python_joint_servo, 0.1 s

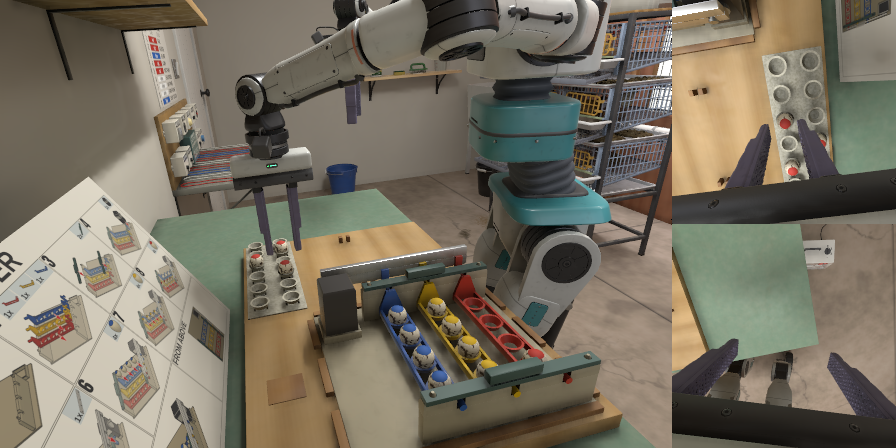R joints 95 28 -79 101 -83 102 -106, 430 -95 247, 0 0 -100, 0 -100 0, 128. L joints 98 52 -114 78 -81 74 -45, 525 371 91, -1 0 -100, 94 34 -1, 39. Torso joints 385. Base. Camera 323 987 396, 15 -91 -39, -99 -13 -7
right.servo_j([1.659, 0.493, -1.376, 1.766, -1.447, 1.788, -1.848])
right.gripper.move(0.128)
left.servo_j([1.711, 0.900, -1.990, 1.368, -1.414, 1.296, -0.793])
left.gripper.move(0.039)
torso.move(0.385)
base.move(0.000, 0.000, 0.000)

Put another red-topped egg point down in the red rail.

right.servo_j([1.658, 0.494, -1.375, 1.766, -1.447, 1.787, -1.849])
left.servo_j([1.704, 0.904, -1.991, 1.371, -1.421, 1.281, -0.792])
